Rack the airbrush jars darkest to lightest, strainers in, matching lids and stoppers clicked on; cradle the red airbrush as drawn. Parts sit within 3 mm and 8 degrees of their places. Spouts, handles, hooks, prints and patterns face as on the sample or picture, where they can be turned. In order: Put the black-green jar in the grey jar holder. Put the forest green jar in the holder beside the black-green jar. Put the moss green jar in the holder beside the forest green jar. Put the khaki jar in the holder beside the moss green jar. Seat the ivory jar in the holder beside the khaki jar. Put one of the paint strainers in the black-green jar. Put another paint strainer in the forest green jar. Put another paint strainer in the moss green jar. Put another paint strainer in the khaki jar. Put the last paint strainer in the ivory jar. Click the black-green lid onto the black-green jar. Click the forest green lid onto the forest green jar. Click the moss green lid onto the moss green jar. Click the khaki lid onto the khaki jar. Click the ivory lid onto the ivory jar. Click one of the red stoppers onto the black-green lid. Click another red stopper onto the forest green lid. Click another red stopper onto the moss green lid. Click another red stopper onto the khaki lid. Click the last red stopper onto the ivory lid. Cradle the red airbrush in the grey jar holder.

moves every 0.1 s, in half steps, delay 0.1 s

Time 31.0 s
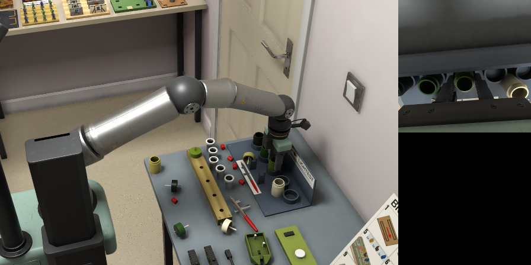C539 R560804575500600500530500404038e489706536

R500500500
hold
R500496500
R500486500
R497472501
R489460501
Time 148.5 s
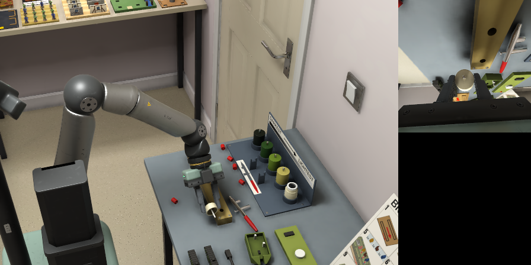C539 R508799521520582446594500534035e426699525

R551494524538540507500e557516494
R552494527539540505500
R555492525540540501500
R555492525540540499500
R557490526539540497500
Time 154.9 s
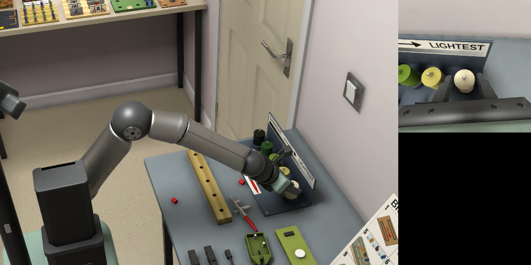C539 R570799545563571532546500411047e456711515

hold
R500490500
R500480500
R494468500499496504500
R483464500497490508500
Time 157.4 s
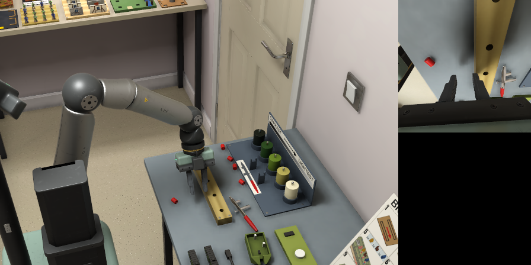C539 R497802542515590460594500534030e424699527

R439508500468458483500
R442506501472462482500
R457504502479472486500
R472504501486482491500
R487502500493492495500
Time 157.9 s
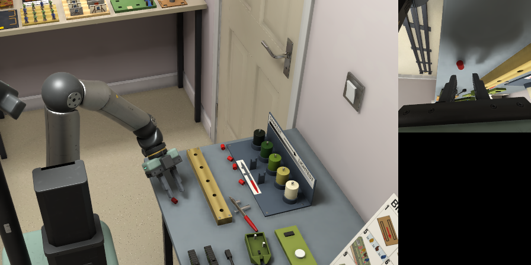C539 R481804542545573448576500565030e413697524

hold
hold
hold
hold
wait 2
R499502502
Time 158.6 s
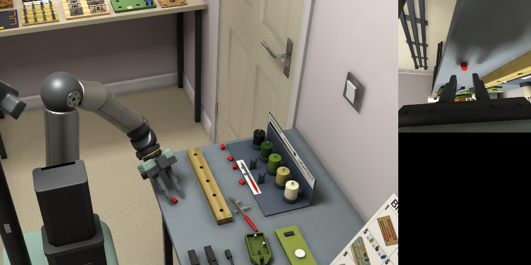C539 R479805542548570448573500568030e413697524

hold
hold
hold
R500504500
R500510500500498500500
R500520500
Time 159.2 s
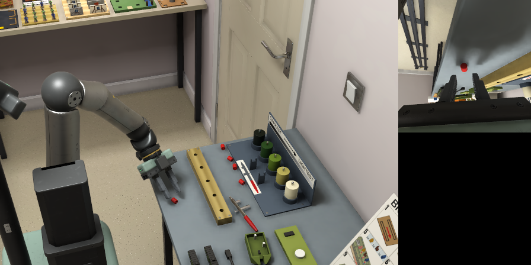C539 R479805542548570448573500568030e413697525

R498526499
R500522500
R500514500
R500508500502498501500
hold
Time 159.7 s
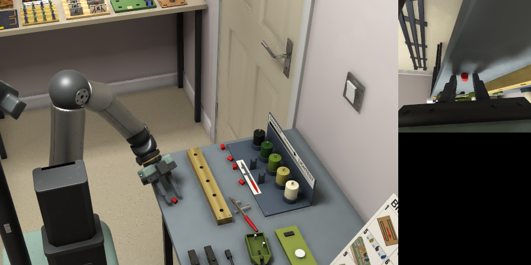C539 R479811542549570448573500569030e417698528

hold
hold
R500500500500500500478
hold
hold
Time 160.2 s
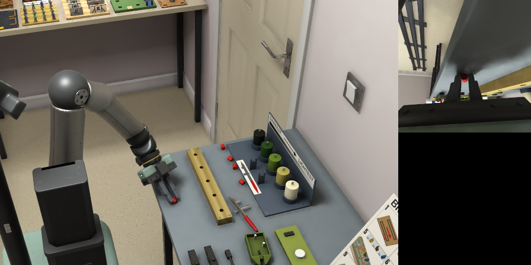C539 R479811542549571449572500569013e416698528

hold
R500500500500500500495
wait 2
R500488500
R501476503502504501500
R509468510507512505500
R520468522511520510500
R533478533518532515500
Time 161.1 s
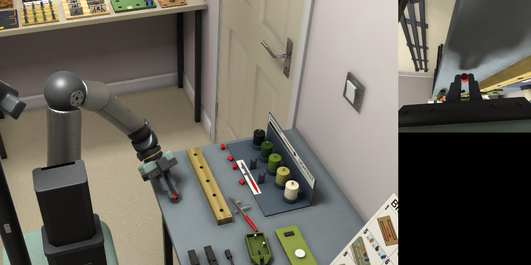C539 R480806543546573449575499566013e414697526

R540488543526540517500
R545490547530544517500
R544490549531544513500e550512513
R546492550533544509500e550512509
R546490552535544508500
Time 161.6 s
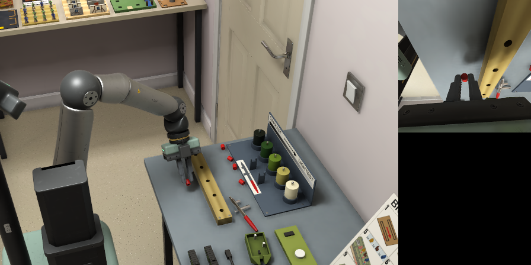C539 R491802555515589457594500534013e425699530

R547488552534544505500
R549490553534542501500
R551490554535542497500
R551488554535544495500
R554486552536544493500
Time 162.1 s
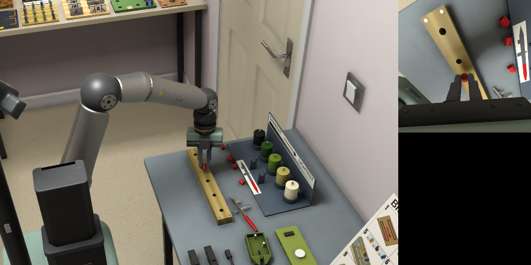C539 R504799569500599486600499492013e436703532

R556486553535544491500
R556486553532544488500
R558484552531544485500
R559484550530544481500
R559484550529542478500
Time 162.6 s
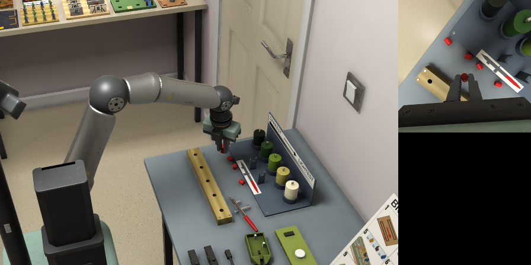C539 R520795584510598516587499451013e440705533

R559484550527542478500
R561482549526544475500
R562482547522544472500
R561482544519544470500
R561484542515544469500
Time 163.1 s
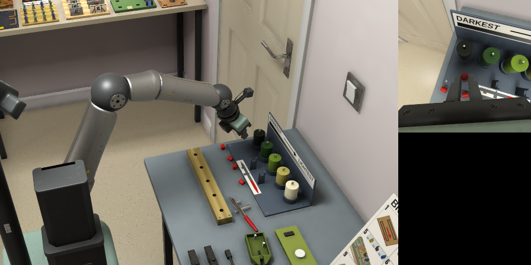C539 R537790598541586529558500419013e440706538

R556486540513542469500
R538496530509528475500
R521508518505514487500
R509510505502506494500
hold
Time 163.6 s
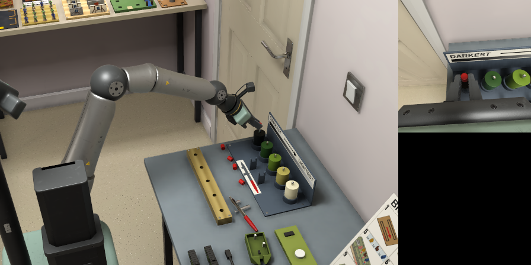C539 R550788607567571521531500405013e437711555

hold
hold
R500506500
R501512498501500498500
R500518500
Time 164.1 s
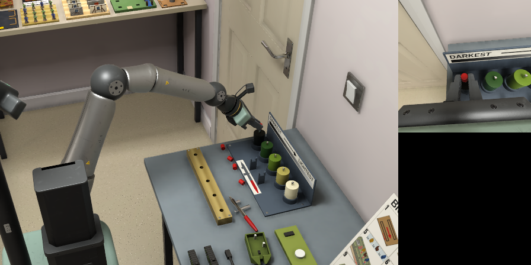C539 R550789607567571521530500405013e437711556

R500518500
R502518501
R500516500499500502500
R498516499
R498518499
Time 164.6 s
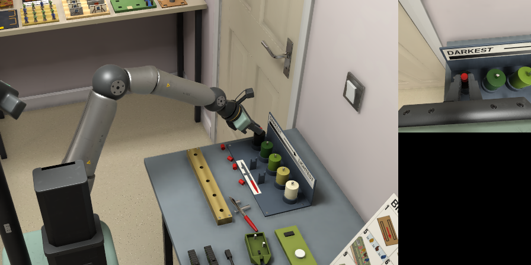C539 R550793607568570521530500405013e438712558

R498522499497502503500
R498524499
hold
hold
R498526499497500508500
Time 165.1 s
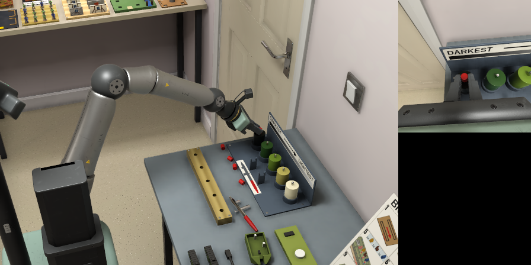C539 R550794607569569521529499404013e437713559

hold
R498528499
R498532499
R498532499495500507500
R498530499
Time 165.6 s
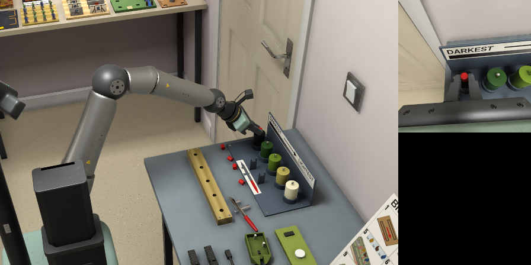C539 R550794607569569521529500404014e437713559

hold
R498532499
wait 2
R498520499
R498512499498500506500
R498506499499500502500
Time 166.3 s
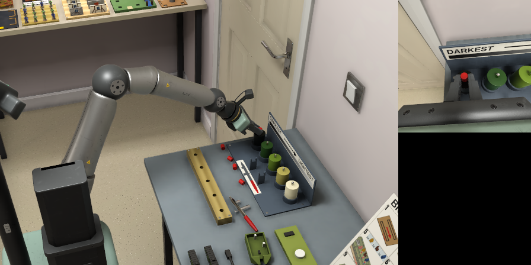C539 R550794607568570521530499404013e437713559

R500502500497500501511
hold
hold
hold
R500498500
R500490500
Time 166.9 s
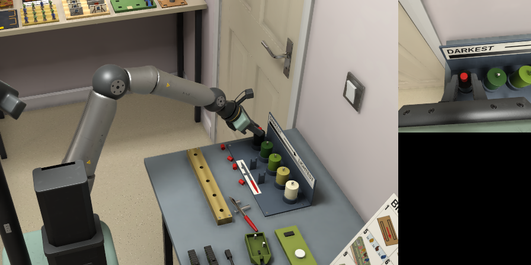C539 R550794607568570520530499404024e437713559

R501478498
R501470498
R502470501
R508484503502500501500
R513496505502500501476
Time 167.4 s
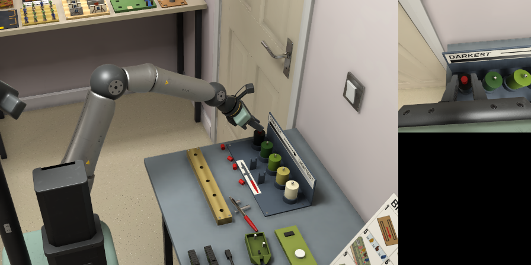C539 R550789607568570520530499404024e436711557

R509504503
R504506501
R500508500
R500510500
R500512500
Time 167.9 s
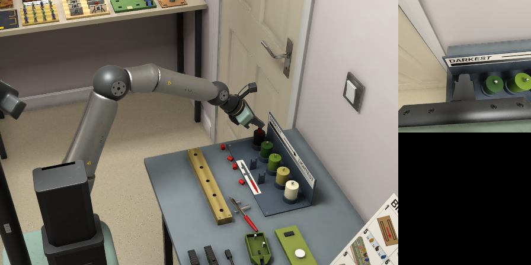C539 R552789607568571521530500404000e438712557

R500516500
R498522499499500502500
R498530499
R498538499498500506500
R498544499
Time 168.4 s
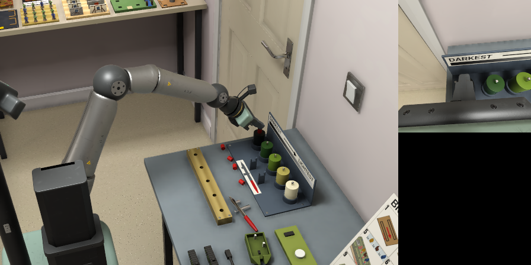C539 R552790607569569522530500404000e438712558

R498546499
R498550499
hold
hold
hold
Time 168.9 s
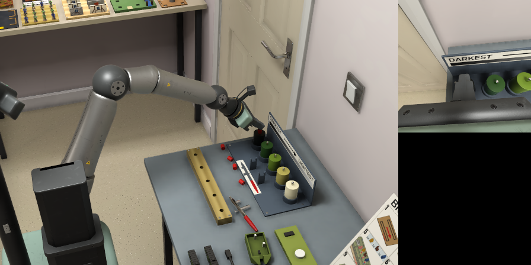C539 R552790607570568523530501405000e438712558

R498532499
R498516499495500509500
R500504500496500505500
R500496500
R496486501498502506500
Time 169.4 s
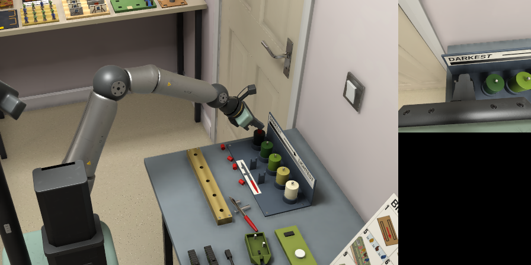C539 R552790607568570521530500405000e438712557

R484482499496504511533
R456510498492506529500e507494486
R434540496488510547500e518502489
R422552494485512554500
R417554497487512557500
